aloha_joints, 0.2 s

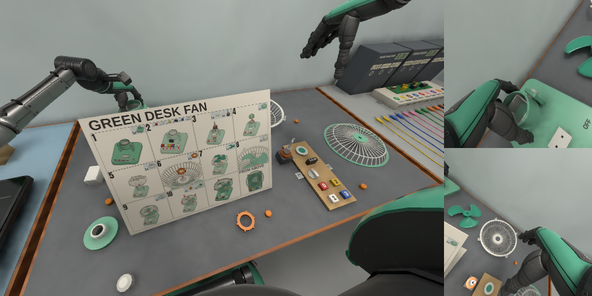R joints 22 97 13 113 92 -78 26, 458 -382 324, 0 0 -100, 100 0 0, 96, tips 15 -12 123, 21 106 124, 4 106 125, -13 107 122, -28 104 102. L joints 80 21 -62 51 63 -59 2, 721 128 89, -1 0 -100, -92 40 1, 86, tips 15 4 124, 24 -97 126, 6 -98 125, -10 -41 66, -21 -39 60. Torso joints 225. Base. Camera 143 -26 471, 61 -23 -76, -30 -95 4
[1.405, 0.364, -1.081, 0.898, 1.098, -1.026, 0.031, 0.90, 0.015, 0.004, 0.124, 0.024, -0.097, 0.126, 0.006, -0.098, 0.125, -0.010, -0.041, 0.066, -0.021, -0.039, 0.060, 0.381, 1.701, 0.235, 1.979, 1.611, -1.355, 0.449, 1.00, 0.015, -0.012, 0.123, 0.021, 0.106, 0.124, 0.004, 0.106, 0.125, -0.013, 0.107, 0.122, -0.028, 0.104, 0.102, 0.225, 0.000, 0.000, 0.000]

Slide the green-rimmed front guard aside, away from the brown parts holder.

[1.405, 0.364, -1.081, 0.899, 1.097, -1.026, 0.031, 0.84, 0.015, 0.000, 0.124, 0.024, -0.094, 0.126, 0.006, -0.094, 0.125, -0.010, -0.041, 0.066, -0.020, -0.039, 0.060, 0.380, 1.702, 0.236, 1.979, 1.612, -1.354, 0.449, 1.00, 0.015, -0.012, 0.123, 0.021, 0.106, 0.124, 0.004, 0.106, 0.125, -0.013, 0.107, 0.122, -0.028, 0.104, 0.102, 0.225, 0.000, 0.000, 0.000]
